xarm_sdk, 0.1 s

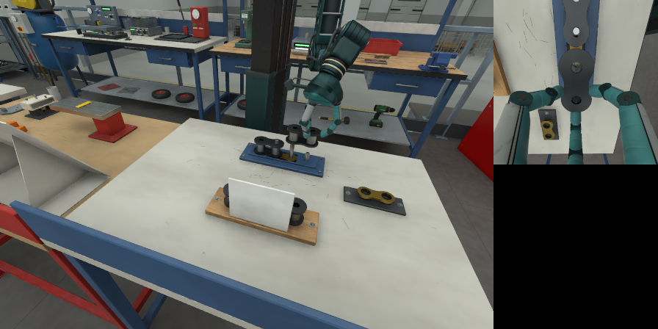R 189 -330 128, -3 0 -100, 31 95 -1, 41, tips 0 -29 152, 27 15 152, -23 14 151. Base. Camera 313 -929 441, -40 69 -61, 86 51 2
arm.set_servo_cartesian([189.2, -330.3, 127.6, -179.3, -1.6, 161.8])
arm.set_gripper_position(237)
arm.move_thumb(0.0, -28.8, 151.5)
arm.move_index(26.6, 15.4, 151.8)
arm.move_middle(-23.4, 13.5, 151.3)
base.move(0.0, 0.0, 0.0)

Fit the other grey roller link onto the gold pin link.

arm.set_servo_cartesian([189.1, -330.4, 124.5, -179.2, -1.9, 161.8])
arm.set_gripper_position(151)
arm.move_thumb(0.0, 4.7, 133.4)
arm.move_index(-12.4, -9.6, 121.8)
arm.move_middle(13.6, -8.5, 125.2)
